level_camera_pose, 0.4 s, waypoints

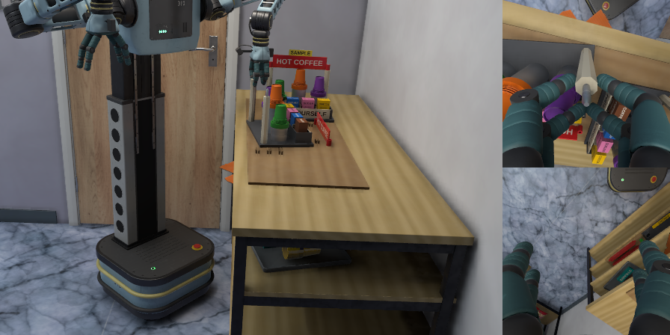R -397 311 1461, 0 100 0, 68 0 74, 112, tips 19 -66 131, 19 66 131, -19 66 131, -19 -66 131. L 52 445 1897, 1 100 0, -23 0 97, 20, tips 19 18 131, 19 -18 132, -19 -7 128, -19 7 128. Base. Camera 619, 2 39 92, 100 -6 0
R401578615500600500568500574112t500500500i500500500m500500500r500500500 L513611724501600500477500597020t500500500i500500500m500500500r500500500 B500500500

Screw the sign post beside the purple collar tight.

L510611727500600501410500544030t500505500i500495500m500487503r500513503
